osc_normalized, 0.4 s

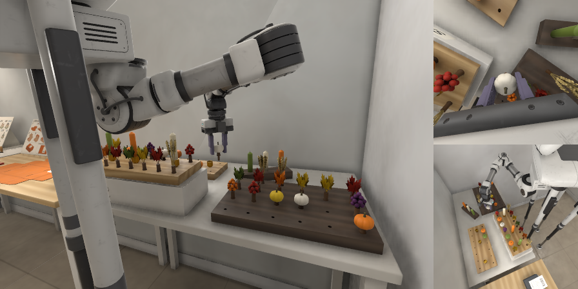R 589 56 170, 0 1 -100, 93 -36 0, 40. Base. Camera 49 -531 382, 65 72 -23, 73 -68 -5

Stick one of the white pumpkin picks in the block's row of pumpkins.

[0.018, 0.614, -0.045, 0.000, 0.000, 0.000, 0.37, 0.000, 0.000, 0.000]
